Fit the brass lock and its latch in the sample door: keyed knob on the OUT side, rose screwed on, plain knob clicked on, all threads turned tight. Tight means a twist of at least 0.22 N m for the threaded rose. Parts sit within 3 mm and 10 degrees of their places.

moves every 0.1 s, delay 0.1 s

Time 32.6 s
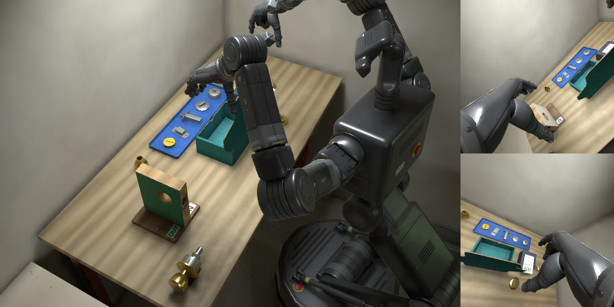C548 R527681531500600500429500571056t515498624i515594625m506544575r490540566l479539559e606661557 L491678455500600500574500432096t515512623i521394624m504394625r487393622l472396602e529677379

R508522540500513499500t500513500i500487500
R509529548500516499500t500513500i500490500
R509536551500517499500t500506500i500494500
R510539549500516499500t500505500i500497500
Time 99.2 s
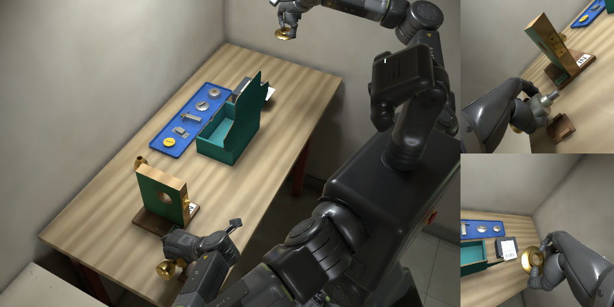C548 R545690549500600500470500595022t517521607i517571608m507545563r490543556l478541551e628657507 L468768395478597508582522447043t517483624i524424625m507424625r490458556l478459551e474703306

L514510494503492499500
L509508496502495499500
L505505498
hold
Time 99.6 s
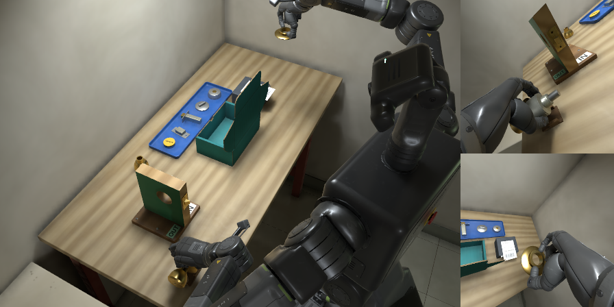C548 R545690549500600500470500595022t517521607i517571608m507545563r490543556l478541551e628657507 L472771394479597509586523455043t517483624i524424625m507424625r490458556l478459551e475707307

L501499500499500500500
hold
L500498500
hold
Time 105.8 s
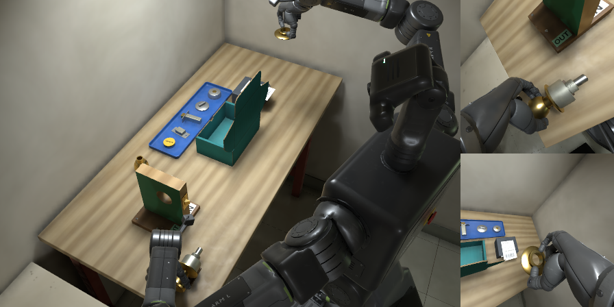C548 R545690549500600500470500595022t517521607i517571608m507545563r490543556l478541551e628657507 L464777380536591480580459456044t515484624i524426626m506424625r490460566l479460559e472695304

L505498497514500526500t502476495i499510498l501500497
L504498498514500526500t502476495i499512498m500513497r500500497
L504499498515500527500r500500497l501499498
L504499499515501527500l500500498
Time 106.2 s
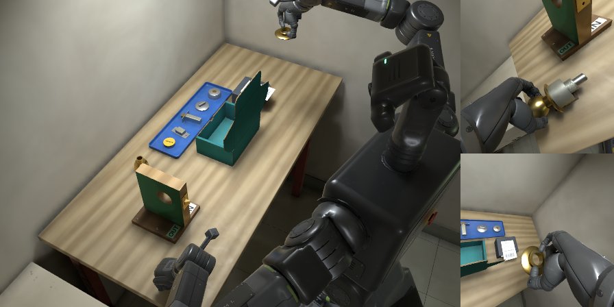C548 R545690549500600500470500595022t517521607i517571608m507545563r490543556l478541551e628657507 L465777380502600498588497453042t516483624i524427626m507424625r490460562l479460556e476693298

L504499499515501528500r500500497l500500498
L504500499515500527500
L503500499514500524500r500499497l500499498
L502500499512500521500
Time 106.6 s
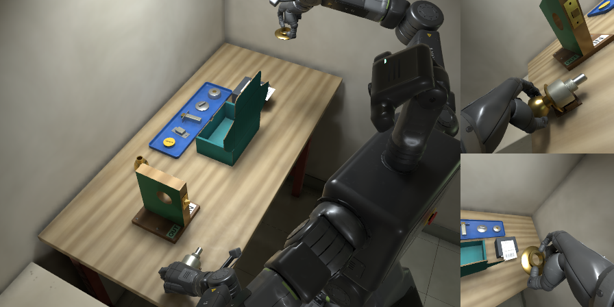C548 R545690549500600500470500595022t517521607i517571608m507545563r490543556l478541551e628657507 L465777380468593518582537456042t516483624i524427626m507424626r490460559l479460553e479699297

Ri501494498 L501500499509500517500
L501500500506500512500r500499498l500499498
L501500500503500507500
hold
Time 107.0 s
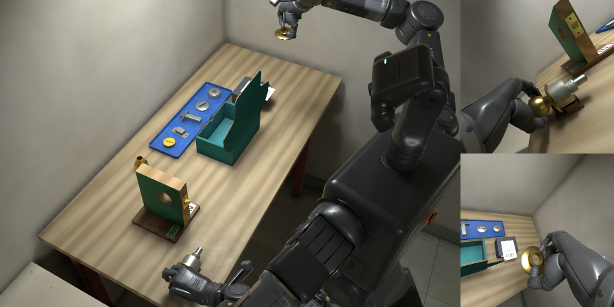C548 R545690549500600500470500595022t517521607i517571608m507545563r490543556l478541551e628657507 L465777380453584526574554460042t516483624i524427626m507424626r490459557l478458551e481705298

Lr499498499
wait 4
L500499501
hold
hold
hold
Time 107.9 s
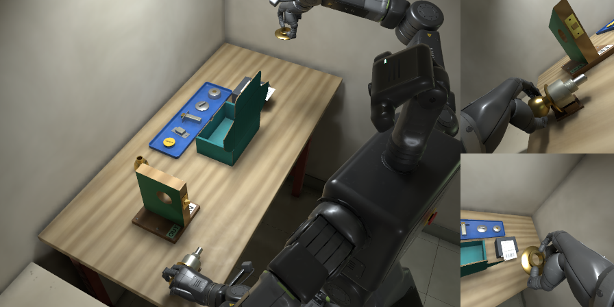C548 R545690549500600500470500595022t517521607i517571608m507545563r490543556l478541551e628657507 L465777380452584526573555460043t516483624i524427626m507424626r490457556l478458551e481706298

L501499500t501488498i499506499m500506499
L501498500t500499500i500501500m500501500
Lt500501500i500499500m500499500
L500499500500500499500t500501500i500498500m500498500
L499500500498500496500t500501500i500498500m500498500
L499499500496500492500t500502500i500497500m500497500
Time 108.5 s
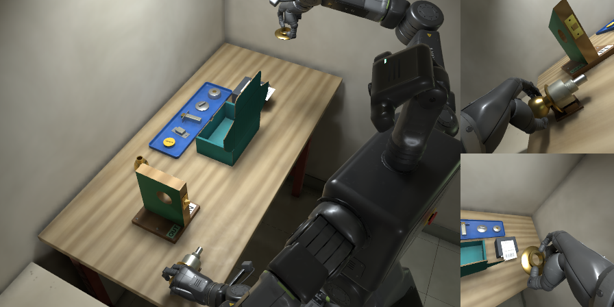C548 R545690549500600500470500595022t517521607i517571608m507545563r490543556l478541551e628657507 L465777380454585526574553460047t516485624i524425626m507422626r490457556l478458551e481705298

L497498500491500484500t500508500i500490500m500493500r500501504l500501503
L496498501487500477500t500509500i500488500m500491500
L496498502485500472500t499506500r500502507l501502506
L497498502484500471500
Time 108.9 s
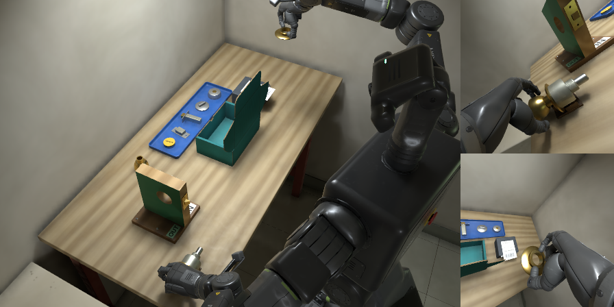C548 R546689549500600500470500595022t517521607i517571608m507545563r490543556l478541551e628657507 L464777380478597512585525454065t515493625i524413626m507413626r490459560l478460554e478697297

L497498502484500471500r500499503l500500503
L496499502484500471500r500500502l500500502e489491511
L497500502484500470500i499500500r500500502l500500502
L497501502484499469500r500501503
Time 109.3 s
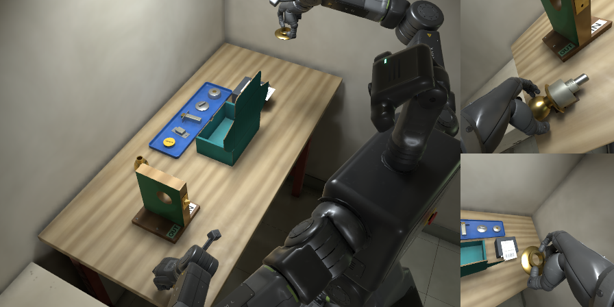C548 R545689549500600500470500595022t517521607i517571608m507545563r490543556l478541551e628657507 L464777380517598490586481453066t515494625i524412626m507413626r490459564l478460558e474693300

L498501502484499469500r500501501
L499501502486500472500r500501501
L500500502490501479500
L501500500494501489500
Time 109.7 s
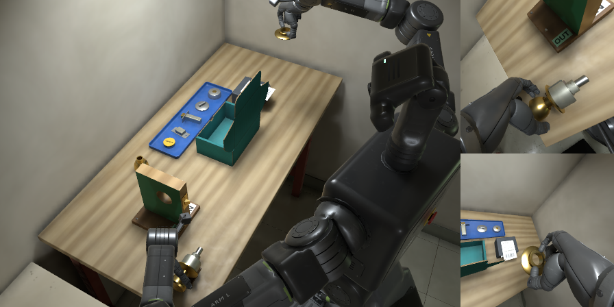C548 R545690549500600500470500595022t517521607i517571608m507545563r490543556l478541551e628657507 L464777381550582473572443460066t515494625i523412626m507412626r490460566l478460559e470697309

hold
hold
L502499499500499500500
hold
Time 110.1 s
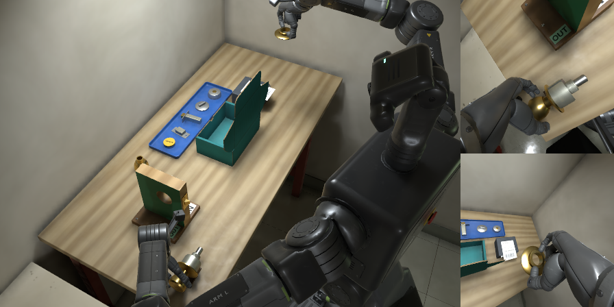C548 R545690549500600500470500595022t517521607i517571608m507545563r490543556l478541551e628657507 L465777381552580471570440461066t515494625i523412626m507412626r490460566l478460559e469698311

hold
Lt500498500m500502500
Lt500496500i500503500m500505500
Lt500496500
Lt500496500m500505500
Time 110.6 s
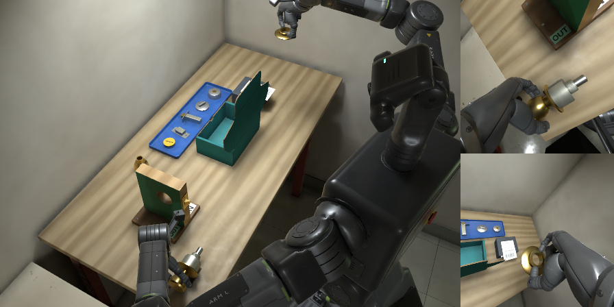C548 R545690549500600500470500595022t517521607i517571608m507545563r490543556l478541551e628657507 L465777381553580471570440462060t515491625i523414626m507416626r490460566l478460559e470698311

Lt500496500i500503500m500506500
Lt500496500m500506500
Lt500496500i500503500m500506500
Lt500496500i500503500m500506500
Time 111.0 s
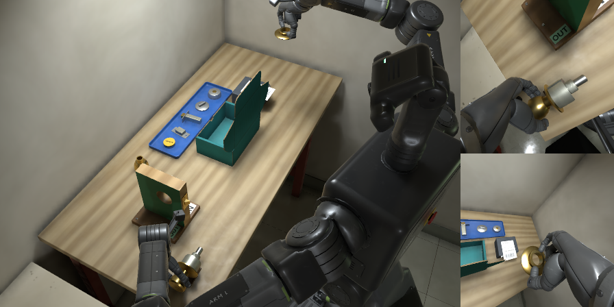C548 R545690549500600500470500595022t517521607i517571608m507545563r490543556l478541551e628657507 L465777381553580471570440462052t515486625i523417626m507422626r490460566l478460559e470698311

Lt500496500i500504500m500501500
Lt500501500i500504500m500500499
Li500505500
Li500505500
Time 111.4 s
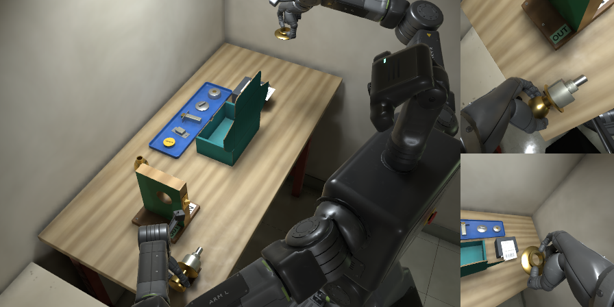C548 R545690549500600500470500595022t517521607i517571608m507545563r490543556l478541551e628657507 L465777380553580471570440462049t515486625i523422626m507423626r490460566l478460559e470698311

Li500506500
Li500506500
Li500507500
Lt500492499i500504499m499504499r500500499
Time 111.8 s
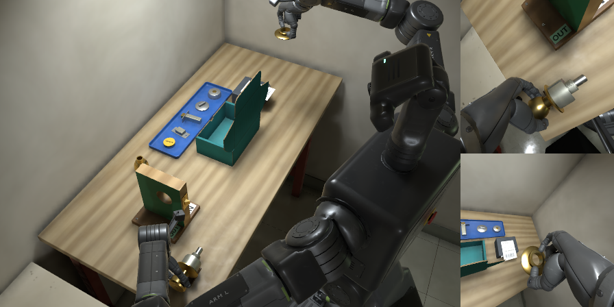C548 R545690549500600500470500595022t517521607i517571608m507545563r490543556l478541551e628657507 L465777381553580471570440462047t515487625i523428626m507423625r490460566l478460559e470698311

Lt501482497i499507497m499508498r500500497l501500498
Lt502474495i499511497m499511497
Lt502477495r500500497l501500497
Lt502477495i499513497m500511497r500500497
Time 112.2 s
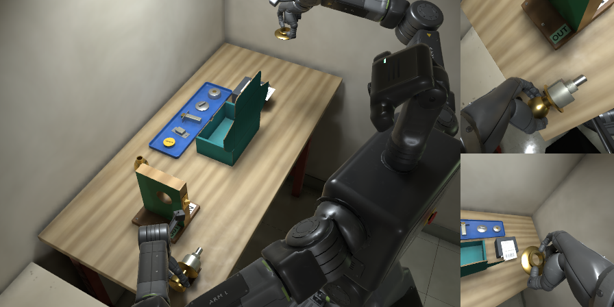C548 R545690549500600500470500595022t517521607i517571608m507545563r490543556l478541551e628657507 L465777380553580471570440462042t515484624i524428625m506425625r490460563l479460557e470698311

Ll501500498
Lr500500497l500500498
hold
Lr500499497l500500498
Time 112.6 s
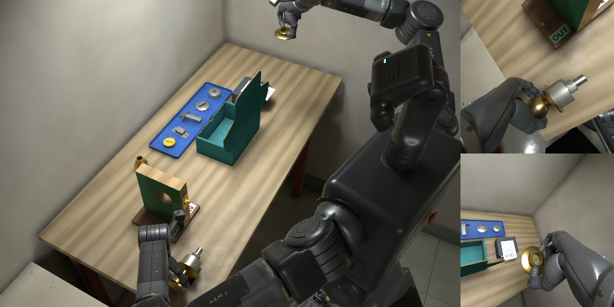C548 R545690549500600500470500595022t517521607i517571608m507545563r490543556l478541551e628657507 L465777380553580471570440462042t515484624i524428625m506425625r490460560l479460554e470698311

hold
L500499499503500505500r500499498l500499498
L501498499505500510500
L503498497509500518500
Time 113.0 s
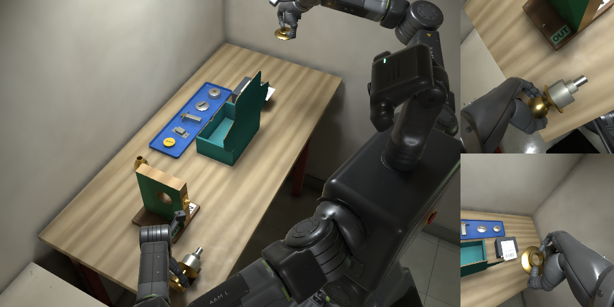C548 R545690549500600500470500595022t517521607i517571608m507545563r490543556l478541551e628657507 L464777380548584474574445460042t514484624i524428625m506425625r490459558l478459552e470697309

L503497497513500524500r500499499l500499499
L504497497515500527500
L505497498516500529500
L505498498516500530500t503477495r499499499
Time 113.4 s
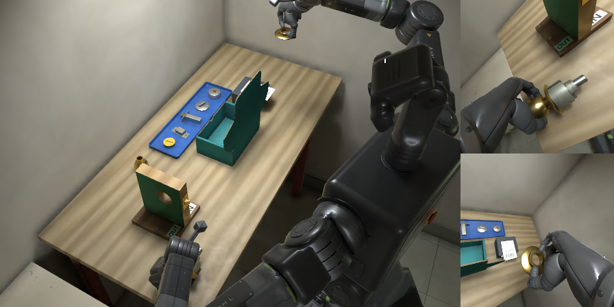C548 R545690549500600500470500595022t517521607i517571608m507545563r490543556l478541551e628657507 L464777380516598491586481453042t514484624i524428625m506425625r490459557l478459551e475693300

L505499498516500530500
L504499498516500530500
L504500499516501530500
L503500499515501527500
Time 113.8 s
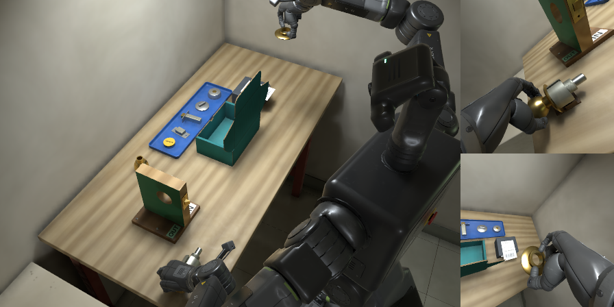C548 R545690549500600500470500595022t517521607i517571608m507545563r490543556l478541551e628657507 L465777380477597512585526454042t515484624i524428625m506425625r490458556l478458551e478697297

L503501499514500524500
L503500499511500520500
L502500500508500515500e503517505
L501499500504500509500
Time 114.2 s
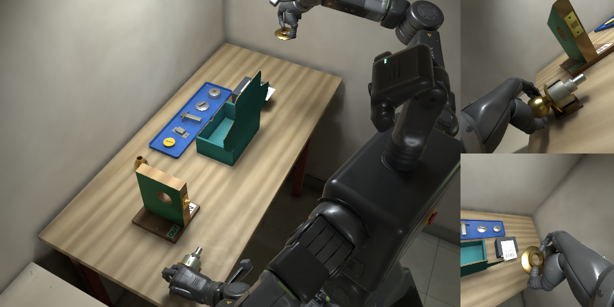C548 R545689549500600500470500595022t517521607i517571608m507545563r490543556l478541551e628657507 L465777380452584526574554460042t515484624i524428625m506425625r490458556l478458551e481705298

L500500500502500504500
hold
hold
hold
L500498500t501485498i499509499m500507499r500499500
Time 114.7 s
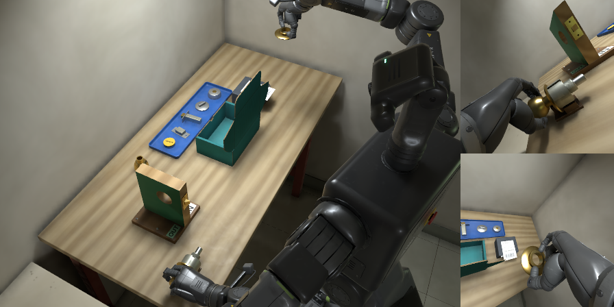C548 R545690549500600500470500595022t517521607i517571608m507545563r490543556l478541551e628657507 L465777380450582528572558461042t515484624i524428625m506425625r490458556l478458551e481706299

Lt500496500i500502500m500502500r500499500
Lt500501500i500499500m500499500r500501500
L499499499t500501500i500498500m500499500r500501500
L496497495500498499500t500501500i500498500m500498500
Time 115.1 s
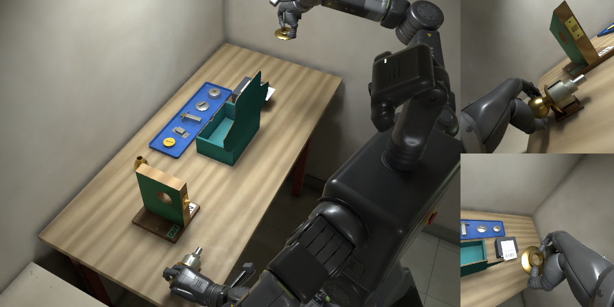C548 R545690549500600500470500595022t517521607i517571608m507545563r490543556l478541551e628657507 L465777380450582528572558461046t515486624i524427626m506424625r490458556l478458551e481706298

L490495490500495498500t500502500i500498500m500498500
L483494484500490496500t500506500i500491500m500493500r500501502l500501501
L475495478501485494500t500511500i500485500m500488500r500502503l500501504
L470496473501479492500t500512499r500501506l500501503
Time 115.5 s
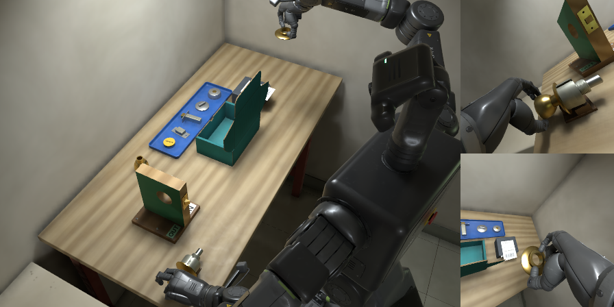C548 R546690549500600500470500595022t517521607i517571608m507545563r490543556l478541551e628657507 L459775375451584522579554470060t515492624i524418626m507417625r490459558l478459553e480702297

L468496469502475490500t500505500l501501505
L470496469502473489500t500499500i499498500r500500503
L473495470502473489500r500500502l501501504
L479494472503473489500r500500502
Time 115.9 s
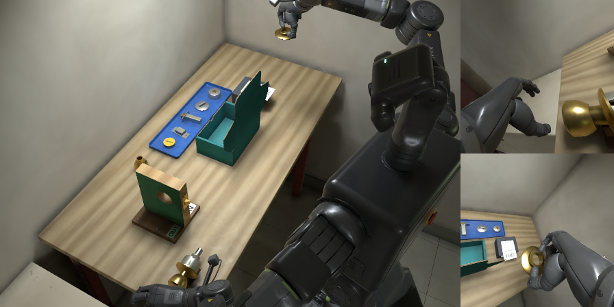C548 R545690549500600500470500595022t517521607i517571608m507545563r490543556l478541551e628657507 L447774362458590509591542502071t515497624i524410626m507411625r490460563l478461558e479696295

L483494473503473489500r500500502
L489495475504473488500r500500502
L492495476504473488500r500500502l500500501
L496496478505473487500
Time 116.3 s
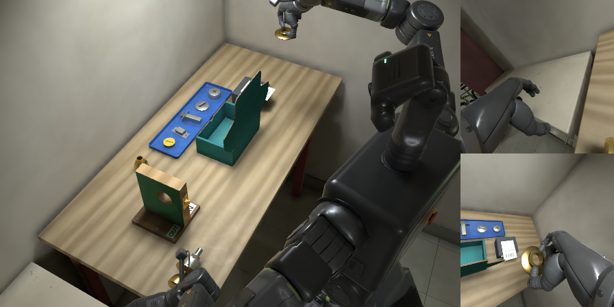C548 R545690549500600500470500595022t517521607i517571608m507545563r490543556l478541551e628657507 L442773352471596501589526537071t515496624i523410626m507411625r490460565l479461559e479691294

L499497480505473487500
L503498483506474487500
L507499485506474487500
L509500487506474487500
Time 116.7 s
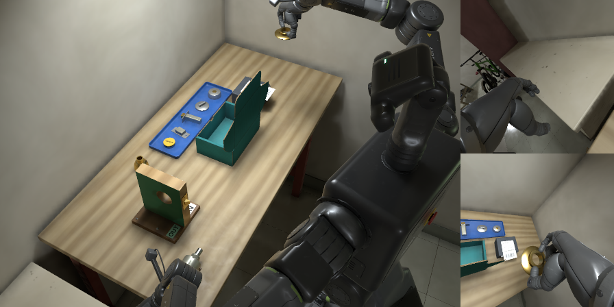C548 R545690549500600500470500595022t517521607i517571608m507545563r490543556l478541551e628657507 L443772345488599501573508568070t515496624i523410626m507411625r490460566l478461560e479688294

L510501489506474486500
L512503492507475486500
L514503495508475486500
L515504498508475485500
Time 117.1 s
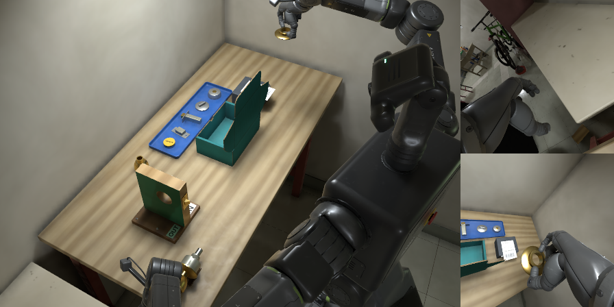C548 R545690549500600500470500595022t517521607i517571608m507545563r490543556l478541551e628657507 L448773342505599510545489589070t515496624i523410626m507411625r490460566l478461560e479686294

L516504501508476485500
L516504504509476484500
L516504506510477484500
L515504508510477484500
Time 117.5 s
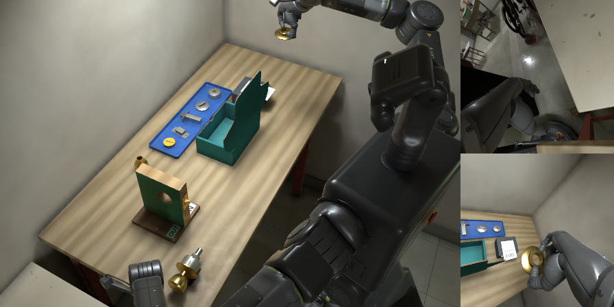C548 R545690549500600500470500595022t517521607i517571608m507545563r490543556l478541551e628657507 L455775343520595525511472595070t515496624i523410626m507411625r490460566l478461560e479686294

L515504511511477484500
L513503513511478484500
L512501514512478483500
L510499516513479483500
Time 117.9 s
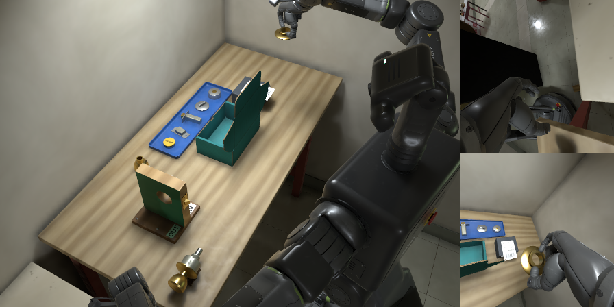C548 R545690549500600500470500595022t517521607i517571608m507545563r490543556l478541551e628657507 L460776349529584546474460588070t515496624i523410626m507411625r490460566l478461560e479686294

L509498518514479483500
L506495519514480484500
L504493520515481484500
L501491520516482484500
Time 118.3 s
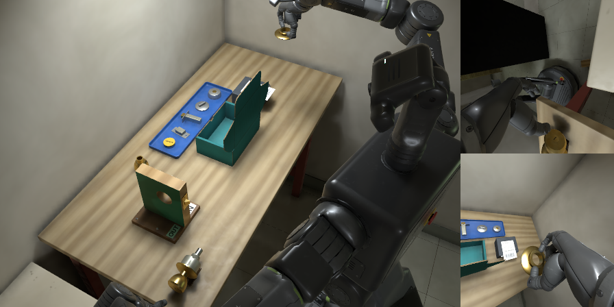C548 R545690549500600500470500595022t517521607i517571608m507545563r490543556l478541551e628657507 L463774357530566569443455568070t515496624i523410626m507411625r490460566l478461560e479688294

L500490521516483484500
L499492520514485487500e497504504
L500495519511488489500e498506504
L500499515508492493500
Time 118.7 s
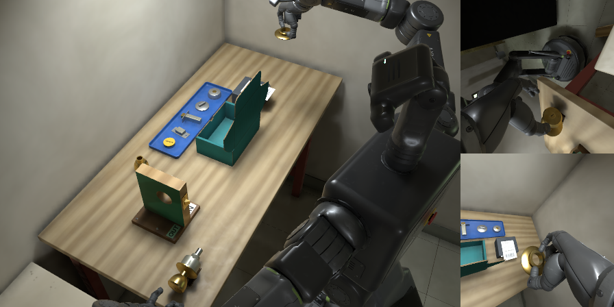C548 R545690549500600500470500595022t517521607i517571608m507545563r490543556l478541551e628657507 L462771366524547585422457546070t515496624i523410626m507411625r490460566l478461560e478690295

L502503510505496496500
L501503505
L501501502
hold
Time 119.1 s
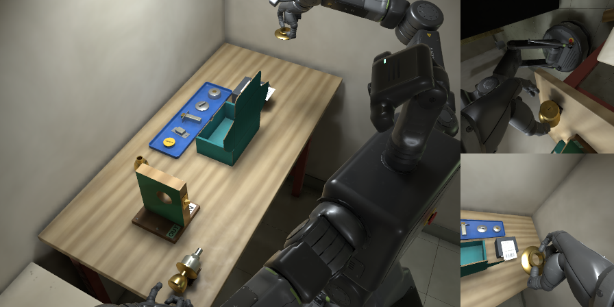C548 R545690549500600500470500595022t517521607i517571608m507545563r490543556l478541551e628657507 L462772368523542588419458541070t515496624i523410626m507411625r490460566l478461560e478692296

hold
L500501503500501499500t500497500i500503499m500503500
L499503508499502499500
L500507514499503499500t500499500i500499500m500501500
L502508518500503499500t500490500i500503501m500505500r500500499l501500499
L504509518t500499500i500501500m500501500r500499500l501500500
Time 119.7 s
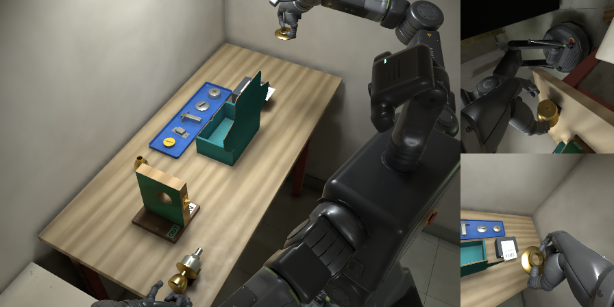C548 R545689549500600500470500595022t517521607i517571608m507545563r490543556l478541551e628657507 L462774372526542587420459544066t515494624i523412625m507413625r490460566l478461560e476698299

L505507516r500499500
L504505511m500498500r500500501
L503503507
hold
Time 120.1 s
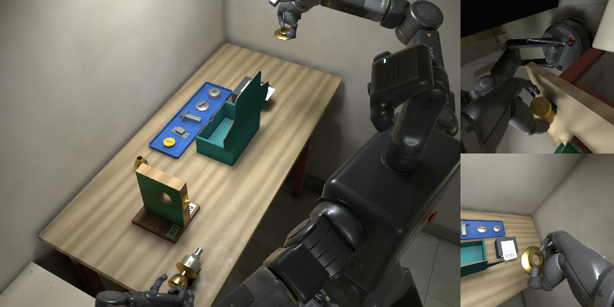C548 R545690549500600500470500595022t517521607i517571608m507545563r490543556l478541551e628657507 L463777378527542587420459544063t515492624i523414625m507414625r490460566l479461560e476701302

L501499501
hold
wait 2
Lt500495500i500506500m500505500
L501498499
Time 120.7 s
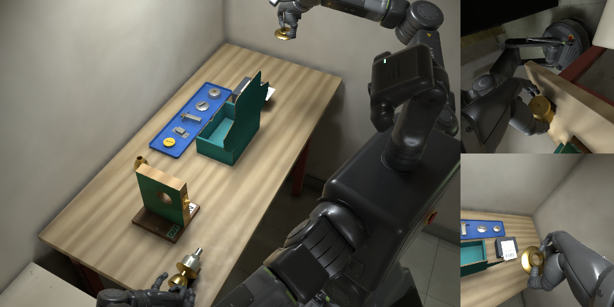C548 R545690549500600500470500595022t517521607i517571608m507545563r490543556l478541551e628657507 L464777378527542587420459544062t515492624i523415625m507415625r490460567l479461560e476701302

Lt500495500m500505500
L501498499t500495500i500505500m500505500
Li500505500m500505500
Lt500496500i500505500m500505500
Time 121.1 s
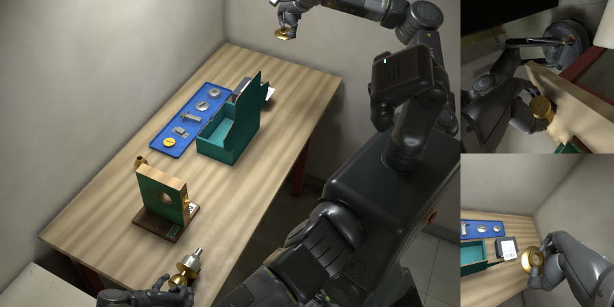C548 R545690549500600500470500595022t517521607i517571608m507545563r490543556l478541551e628657507 L464776378527542587420459544049t515486624i523422625m506422625r490460567l479461560e476701302

Lt500496500i500499500m500505500
Lt500501500m500505500
Lt501479496i499511498m500509497r500500498l500500499
Lt504457485i498523495m499520492r500500497l500500497
Lt506443472i498530491m499528488
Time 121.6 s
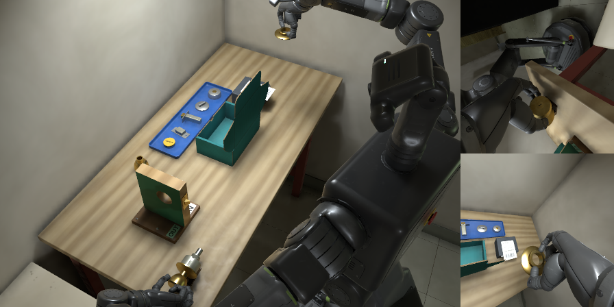C548 R545690549500600500470500595022t517521607i517571608m507545563r490543556l478541551e628657507 L464776378527542587420459544045t516484624i523423625m506425625r490460566l479461559e476701302

Lr500500497l501500497
Lt507444472i497532490m499529488r500500497l501500497
hold
Lm498530487r500500497l500500498
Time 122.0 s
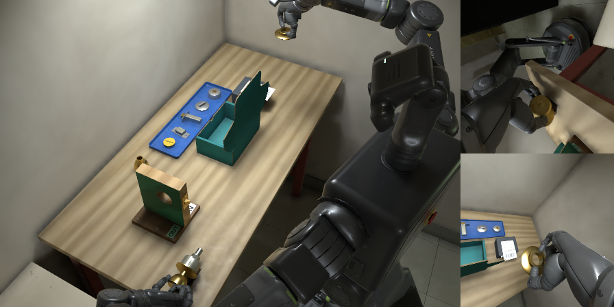C548 R545690549500600500470500595022t517521607i517571608m507545563r490543556l478541551e628657507 L464776378527542587420459544042t515481624i525424625m507425625r490460562l479461555e476701302

Lt507444471l500500498
Lm499529488r500499497l500500498
hold
Lr500499498l500499498e504506498
Le507511497
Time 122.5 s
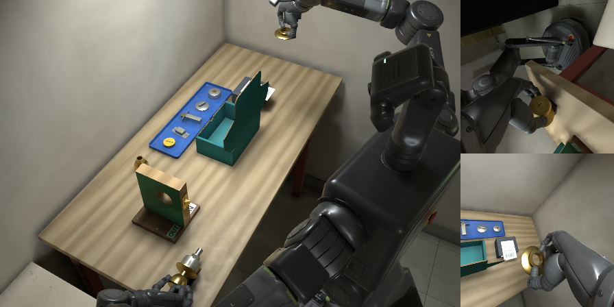C548 R545690549500600500470500595022t517521607i517571608m507545563r490543556l478541551e628657507 L464776378527542587420459544042t515482624i524424625m506426625r490459558l479461553e476701302

Le509514496
Lr499499499l500499499e509515497
Le510516497
Le511518498
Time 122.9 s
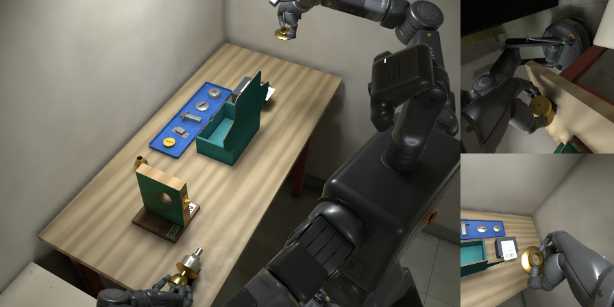C548 R545690549500600500470500595022t517521607i517571608m507545563r490543556l478541551e628657507 L464776378527542587420459544042t515482624i524424625m506426625r490459557l478459551e480707300

Lr500498499l500499500e511519499
Le512520500
Le513522501
Le514524503
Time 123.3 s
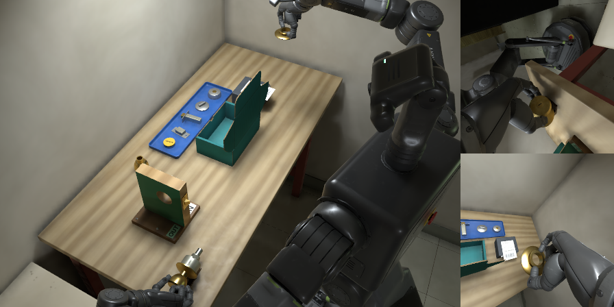C548 R545690549500600500470500595022t517521607i517571608m507545563r490543556l478541551e628657507 L464776378526542587420459544042t515482624i524424625m506426625r490457556l478458551e485715300

Le515524505
hold
Le505508502
hold
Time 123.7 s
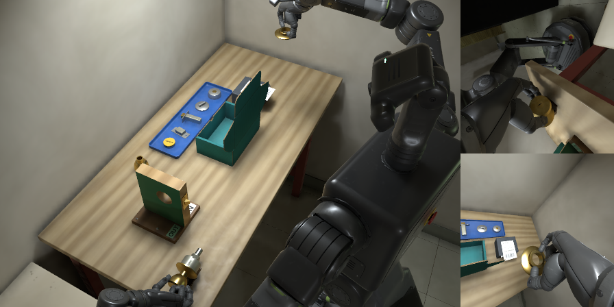C548 R545689549500600500470500595022t517521607i517571608m507545563r490543556l478541551e628657507 L464776378526542587420459544042t515482624i524424625m506426625r490457556l478458551e489722302

hold
hold
hold
L501499499501500503500
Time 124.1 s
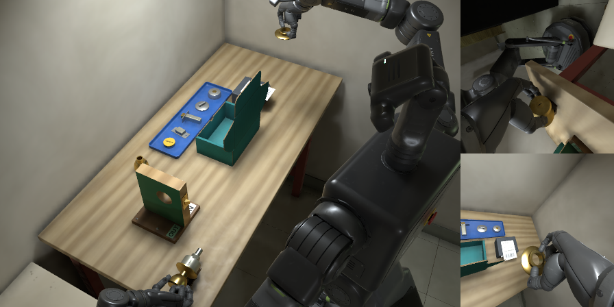C548 R545690549500600500470500595022t517521607i517571608m507545563r490543556l478541551e628657507 L464776378526542587420459544042t515482624i524424625m506426625r490457556l478458551e489722302

L501500499502500506500
L502500499505500510500
L502499499507501513500
L502499499508500515500
